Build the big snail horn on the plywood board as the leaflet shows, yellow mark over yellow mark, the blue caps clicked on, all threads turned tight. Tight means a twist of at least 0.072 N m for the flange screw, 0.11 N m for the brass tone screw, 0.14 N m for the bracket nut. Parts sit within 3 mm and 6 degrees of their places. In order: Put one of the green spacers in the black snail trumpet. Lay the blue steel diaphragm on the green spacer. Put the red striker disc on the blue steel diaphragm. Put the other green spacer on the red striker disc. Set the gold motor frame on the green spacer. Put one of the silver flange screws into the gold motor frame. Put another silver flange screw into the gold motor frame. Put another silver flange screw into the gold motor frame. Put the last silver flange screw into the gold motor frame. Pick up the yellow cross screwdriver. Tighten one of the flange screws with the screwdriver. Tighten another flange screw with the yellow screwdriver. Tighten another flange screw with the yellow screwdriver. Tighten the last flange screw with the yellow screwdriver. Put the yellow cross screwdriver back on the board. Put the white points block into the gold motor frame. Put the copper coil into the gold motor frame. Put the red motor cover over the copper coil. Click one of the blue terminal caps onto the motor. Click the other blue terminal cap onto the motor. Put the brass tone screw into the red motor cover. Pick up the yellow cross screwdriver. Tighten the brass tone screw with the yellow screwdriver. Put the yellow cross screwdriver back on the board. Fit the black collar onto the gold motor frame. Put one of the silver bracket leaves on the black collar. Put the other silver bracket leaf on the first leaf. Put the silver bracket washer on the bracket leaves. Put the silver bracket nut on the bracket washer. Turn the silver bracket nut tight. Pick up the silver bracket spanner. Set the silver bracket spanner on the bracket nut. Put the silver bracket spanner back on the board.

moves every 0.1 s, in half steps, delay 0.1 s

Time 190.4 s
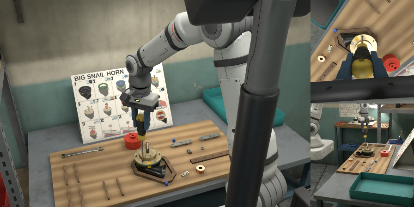C530 R490655481499600499414499552032e541548420

R499502497499626502500
R497502498500626500500
R497502498500626500500
R500502500499628502500
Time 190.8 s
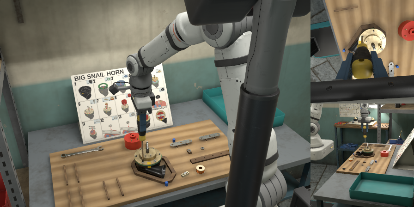C530 R490655481498600501485499599032e541548420

R499500502499620502500
R500492500499578502500
R496484499500524500500
R498484496502456501500
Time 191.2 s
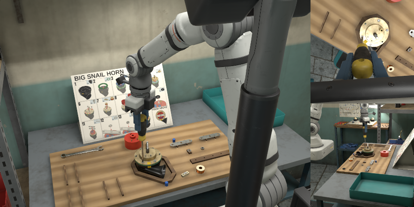C530 R490655482499600501558500582032e541548420

R502492497502406501500
R502498501499378502500
R503500502499374502500
R500500500500374500500
